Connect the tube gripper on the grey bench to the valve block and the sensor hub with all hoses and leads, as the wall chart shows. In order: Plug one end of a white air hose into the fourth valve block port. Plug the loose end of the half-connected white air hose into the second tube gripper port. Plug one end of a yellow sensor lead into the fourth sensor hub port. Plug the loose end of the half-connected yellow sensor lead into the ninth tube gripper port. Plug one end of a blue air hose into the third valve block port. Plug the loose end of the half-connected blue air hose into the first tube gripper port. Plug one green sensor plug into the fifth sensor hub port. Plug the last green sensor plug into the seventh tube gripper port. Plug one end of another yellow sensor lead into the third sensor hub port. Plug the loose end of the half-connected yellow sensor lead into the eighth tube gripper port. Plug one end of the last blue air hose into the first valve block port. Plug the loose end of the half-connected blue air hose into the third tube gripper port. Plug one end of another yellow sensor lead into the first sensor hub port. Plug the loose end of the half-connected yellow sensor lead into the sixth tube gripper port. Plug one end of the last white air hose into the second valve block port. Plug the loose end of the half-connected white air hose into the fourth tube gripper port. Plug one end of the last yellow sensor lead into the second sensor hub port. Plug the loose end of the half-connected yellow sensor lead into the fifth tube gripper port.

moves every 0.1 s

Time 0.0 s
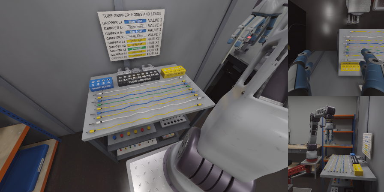C548 R618541370499600500405499470126t518426647i518574647m482574647r482426647e564476293

hold
B499500505
B498500518
B497500536
B495500552
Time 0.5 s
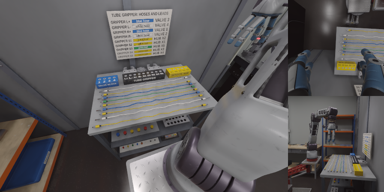C548 R618541370499600500405499470126t518426647i518574647m482574647r482426647e566476293

B494500563
B493501569
B493502569
B494502563
B495501552
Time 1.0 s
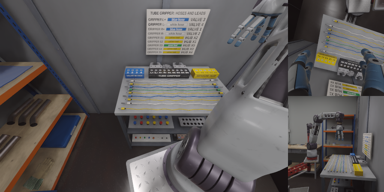C548 R618541370499600499405499470126t518426647i518574647m482574647r482426647e566476293

B497501536
B498501518
hold
hold
hold
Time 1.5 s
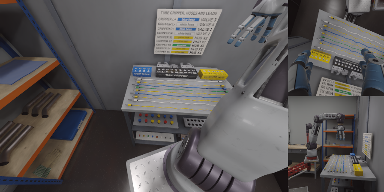C548 R618541370499600500405499470126t518426647i518574647m482574647r482426647e564476293

hold
hold
R484499500500501500500t500503500i500497500m500497500r500503500
R467499501500502500500t500506500i500494500m500494500r500506500
R449501502500502500500t500509500i500491500m500491500r500509500
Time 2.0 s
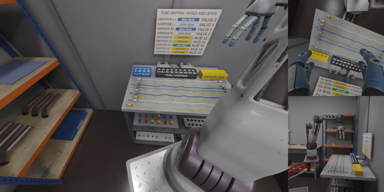C548 R609540370500600500404499472122t518431647i518569647m482569647r482431647e561475291

R441505502500503500500t500510500i500490500m500490500r500510500
R435508502500504500500t500509500i500490500m500490500r500510500
R435511502500504500500t500507500i500490500m500490500r500510500
R436514503500504501500t500506500i500489500m500489500r500511500
R436515502500505501500t500505500i500489500m500489500r500511500
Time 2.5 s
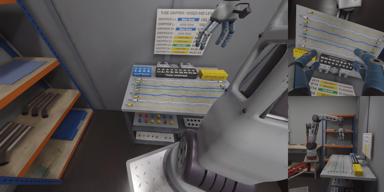C548 R576546371500600499402500479093t518444647i518553647m482553647r482447647e548471283

R437517502501505501500t500506500i500489500m500489500r500511500
R437519502501505501500t500507500i500489500m500489500r500511500
R438520503500504501500t500508500i500496500m500496500r500504500
R438522503500504501500t500508500i500496500m500496500r500504500
R439524502500505501500t500508500
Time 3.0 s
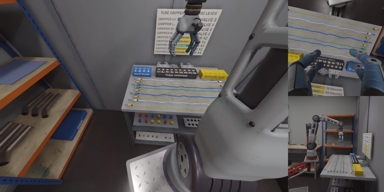C548 R544556372500600500401500487071t518455647i518542647m482542647r482458647e541470281

R440525502500505501500i500485498m500485498r500515498
R440526503500505501500t500498500i500499500m500499500r500501500
R440527502501505501500t500499500i500501500m500501500r500499500
R441530502501505501500t500505499i500499500m500499500r500501500
R443532502500505501500t500503500i500503500m500503500r500497500
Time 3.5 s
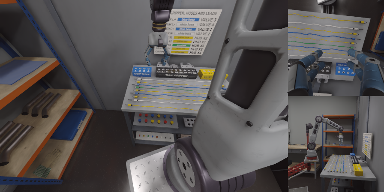C548 R513571373501600500400501496061t518460647i518537647m482537647r482463647e534472287

R445535503500505501500t500502500r500498500
R448537503500505501500
R456537502500505501500
R466535501500505501500
R479529501
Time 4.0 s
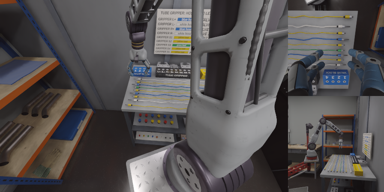C548 R491589374500600500400500505064t518460647i518540647m482540647r482460647e523477299

R489523501
R496513501501501501500
R499505500
R501500500500500500500
R501500500
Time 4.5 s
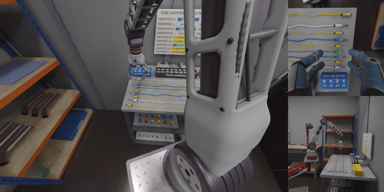C548 R489593374500600500400500506064t518460647i518540647m482540647r482460647e521479302

hold
hold
hold
R500507513t500503500i500497500m500497500r500504500
R501515525500501500500t500507500i500493500m500493500r500507500
R501528529t500510500i500490500m500490500r500510500
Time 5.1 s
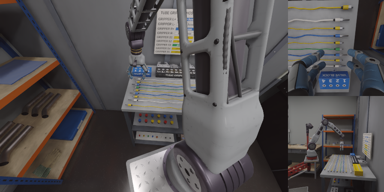C548 R490598381500600500400500507056t518464647i518536647m482536647r482464647e520481307

R501535522t500504500i500497500m500497500r500502500
R500535515t500511498i500485497m500485497r500516497
R501526508501501500500t500502500i500498500m500498500r500502500
R500514503t500503500i500497500m500497500r500503500
Rt500510498i500487497m500487497r500513497
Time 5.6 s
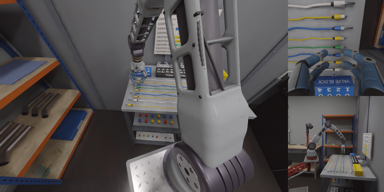C548 R490611386500600500400500508040t518472646i518528646m482528646r482473646e517488318

Rt500501500i500499500m500499500r500500501
Rr500498501
R500500502
R501501514
R502502526500499500500
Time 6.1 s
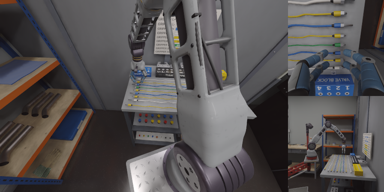C548 R490611390500600500400500507037t518473646i518527646m482527646r482473647e517489319

R502503533
R502504534
R502511532
R501517526
R500519516
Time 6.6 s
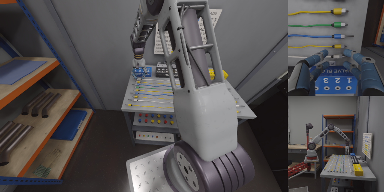C548 R491616405500600500400500507038t518473646i518527646m482527646r482473647e516499330

R500517508
R500514502
R500511501
R500508500
R500506499
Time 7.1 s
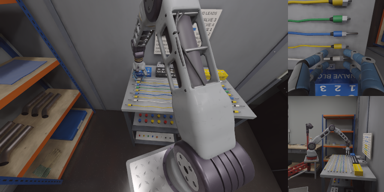C548 R491622406500600500400500507038t518473646i518527646m482527646r482473647e515503334

R500503495
R500501491
R500496492
R500492497i500501501
R500489500
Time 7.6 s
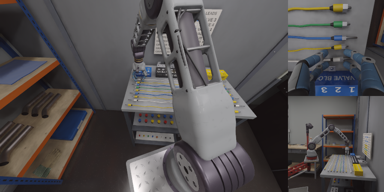C548 R491621404500600500400500507038t518473646i518528647m482527646r482473647e515501332

R500489500500498500500
R501488500499486500500
R502489500499473499500
R503490501499464499500
R503492501500461499500
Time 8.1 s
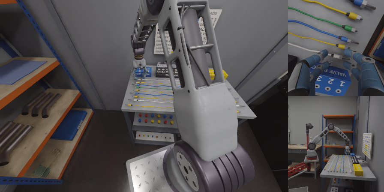C548 R492615404501600499405500468039t518473646i518528647m482527646r482473647e516499330

R503494501499460499500
R503495501499460499500
R503496501499460499500
R504496501500460499500
R504497501499460499500
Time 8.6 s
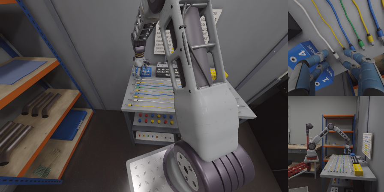C548 R493613404502600500450501413039t518473646i518528647m482527646r482473647e517498330

R505498501499461499500
R505498501499466499500
R505498501500474499500
R503499501500485500500
hold
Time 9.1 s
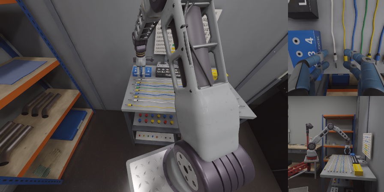C548 R496612405503600500493500400039t518473646i518528647m482527646r482473647e518498329

hold
R500500500
R500501500t500501500i500497499m500499500r500502500
R500505500501500499500t500505500i500494499m500496500r500505500
R500510500502499499500i500494500m500492501r500505500
R500513500502498500500t500504500i500495500m500496500r500505500
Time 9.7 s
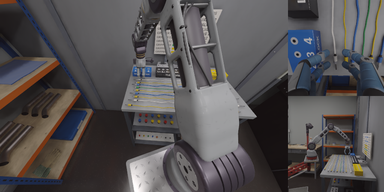C548 R496615405504600501494502400029t518477646i518523647m482522647r482477647e517498330

R500513501502498500500t500504500i500496500m500496500r500505500
R500512501503498500500t500504500i500495500m500496500r500504500
R499512500503498500500t500508498i500488496m500487496r500512496
R500510499t500501500i500499500m500499500r500501500
R500508500t500502499i500497499m500497499r500504499
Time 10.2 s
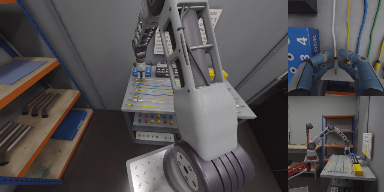C548 R495621405504600505497505400015t518484646i518515645m482515645r482485645e517499331

R501505500t500498501i500504502m500504502r500496502
R500504500i500502501
R500503499
R500502497
R500503498
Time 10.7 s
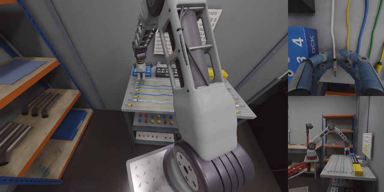C548 R496622404504600505497505400019t518482646i518517646m482517647r482483647e516500331

R500506500
R500508501
R500508500
R500507500m500504501
R500506500
Rm500505502
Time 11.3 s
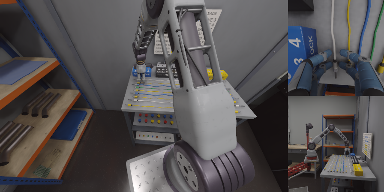C548 R495624405503600505497505400019t518482646i518517646m482515645r482483647e516501333

Rm500506502
Rt500501500i500500501m500503502r500502500
Rt500504500i500496501m500499502r500505500
Rt500504500
Rt500504500m500498501r500505500
Rt500504500i500495500m500497501r500501500
Rt500504500i500495500m500502501
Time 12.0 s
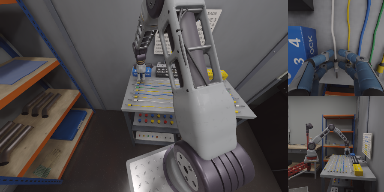C548 R495624405503600505497505400008t518488646i518512647m482513646r482486647e516501332

Rt500504500i500495500
Rt500504500i500495500
Rt500505500i500495500
Rt500505500
Rt500506500i500495500
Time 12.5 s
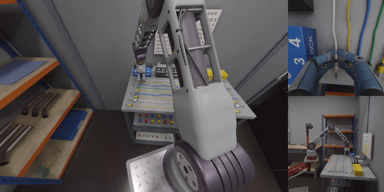C548 R495624405503600505497505400002t518492648i518510647m482513646r482486647e516501332

Rt500507497i500491496m500494498r500509497
Rt500519489i500474486m500477489r500526487
Rt500529481i500460473m500463478r500539475
Rt500531479i500457469m500460474r500541472
hold
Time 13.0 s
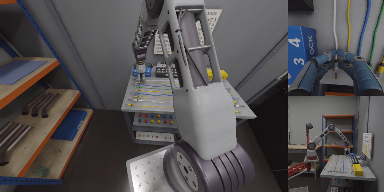C548 R495624405503600505497505400000t518493647i518508646m482511645r482488646e516501333

hold
Rm500462475
R500501500
R500494500
R501483500502500498500
R501471500503500497500
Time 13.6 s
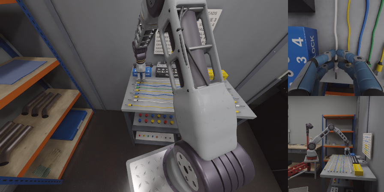C548 R496621405504600505497506400000t518493647i518508646m482511645r482489646e516499331

R502466500507500492500
R503465502514500485500
R503467502519499480500
R504472503521498478500
R504477504521497477500
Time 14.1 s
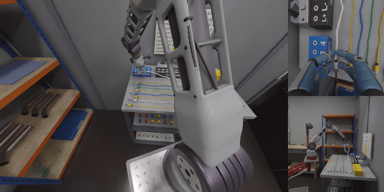C548 R498604406529591529503529404000t518493647i518508646m482511645r482489646e512491319

R504481504520496477500
R504483505519494477500
R505485505518491476500
R505487505517489476500
R506489506516488476500
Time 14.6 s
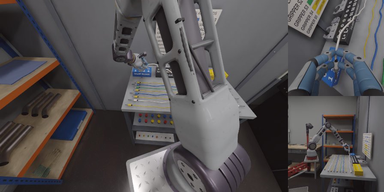C548 R502595410554559560532552421000t518493647i518507646m482511645r482489646e504491315

R506491507514487476500
R507493507513486476500
R507493507512485476500
R507495508510484476500
R508496509508482476500
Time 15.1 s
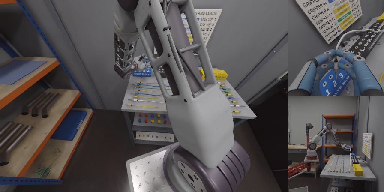C548 R505589414552521583570545445000t518493647i518507646m482511645r482488646e501496320

R508497511507481476500
R509498512506480477500
R509500514504480478500
R509502515502481479500
R507504515500483482500
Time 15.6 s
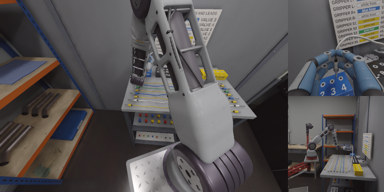C548 R509588421523498597596515477000t518493647i518506646m482511645r482488646e508501329

R505505515499486486500
R504506514499490491500
R502506511499494495500
R501503505
R500500502500499499500
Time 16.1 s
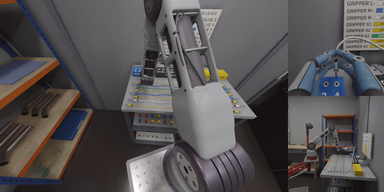C548 R510591427508498600600500492000t518493647i518506646m482511645r482488646e515503334

hold
R500500500
hold
hold
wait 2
R500502502501500500500
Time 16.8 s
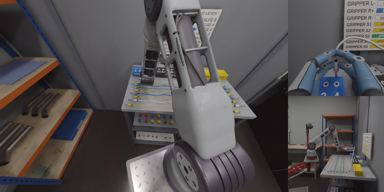C548 R510591427507497600600499493000t518493647i518506646m482511645r482488646e515503334

R501506504502500499500
R501515504
R500520501
R499517500
R500511500
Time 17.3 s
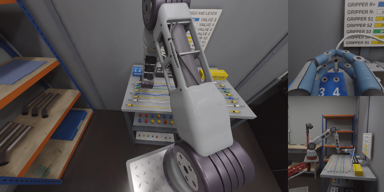C548 R510598428507496600600499493000t518493647i518506646m482511645r482488646e514509339

R500508500
R500508500
R500506500
hold
hold
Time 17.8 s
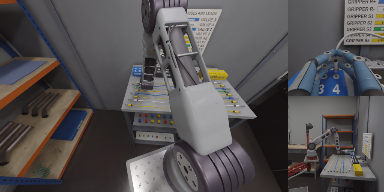C548 R510600428507495600600499493000t518493647i518506646m482511645r482488646e513512341

hold
R500506500
R500511500
R500515500
R500516500
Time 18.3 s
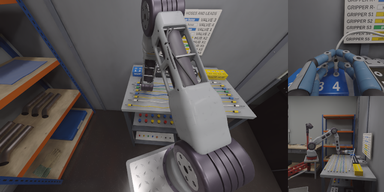C548 R510603428507495600600499493000t519493647i518506646m482511645r482488646e513514343

R500517500
R500519500
R500518501
R500515501
R500516501
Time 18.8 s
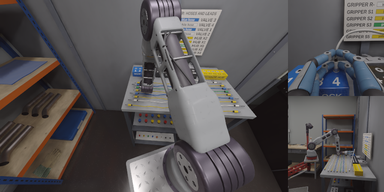C548 R510606428507493599600499492000t519493647i518506646m482511645r482488646e512518345

R500515501
R500511501
R500506501
R500502501
R500499501
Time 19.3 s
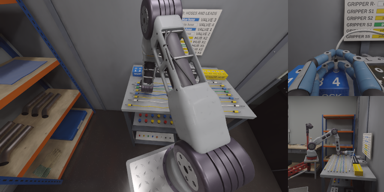C548 R510606428507495600600499493000t519493647i518506646m482511645r482488646e512517344

R500499501
hold
hold
Rt500527482i500465475m500466478r500537476
R500500500t500509493i500485490m500484492r500518490
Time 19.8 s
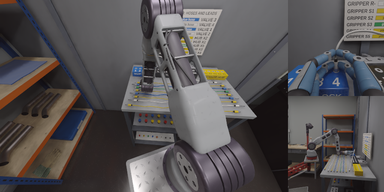C548 R510605428507496600600499493000t519493647i518506646m482511645r482488646e512516344

Rt500488498i500511499m500508500r500494499
R500500499t500480500i500521501m500517502r500485501
R500500498t500479501i500524502m500519502r500483501
R500500495t500488501i500517502m500514502
R499500487t500497500i500506500m500505500r500495500
